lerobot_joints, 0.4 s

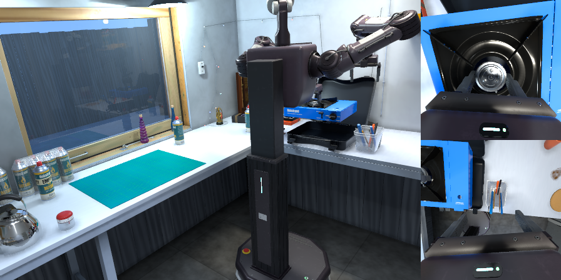R joints 149 59 -126 123 -82 23 140, 431 -262 397, 19 3 -98, 15 -99 0, 110. L joints 109 19 -117 94 -62 6 152, 541 55 227, 21 -4 -98, -22 -98 0, 67. Torso joints 815. Base. Camera -1325 -769 678, 70 65 -31, 66 -75 -9
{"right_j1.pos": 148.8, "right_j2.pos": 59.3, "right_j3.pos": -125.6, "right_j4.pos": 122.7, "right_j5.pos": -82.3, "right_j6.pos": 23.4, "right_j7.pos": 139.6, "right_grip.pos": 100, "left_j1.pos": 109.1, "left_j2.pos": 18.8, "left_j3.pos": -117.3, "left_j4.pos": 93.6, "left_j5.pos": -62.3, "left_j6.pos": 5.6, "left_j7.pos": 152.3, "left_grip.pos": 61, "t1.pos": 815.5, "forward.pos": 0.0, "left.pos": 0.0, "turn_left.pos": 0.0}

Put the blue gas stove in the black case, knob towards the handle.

{"right_j1.pos": 148.9, "right_j2.pos": 59.3, "right_j3.pos": -125.5, "right_j4.pos": 123.0, "right_j5.pos": -82.3, "right_j6.pos": 23.5, "right_j7.pos": 139.9, "right_grip.pos": 100, "left_j1.pos": 103.2, "left_j2.pos": 12.4, "left_j3.pos": -119.6, "left_j4.pos": 87.7, "left_j5.pos": -56.9, "left_j6.pos": 3.1, "left_j7.pos": 152.6, "left_grip.pos": 52, "t1.pos": 815.8, "forward.pos": -0.1, "left.pos": 0.0, "turn_left.pos": 0.0}
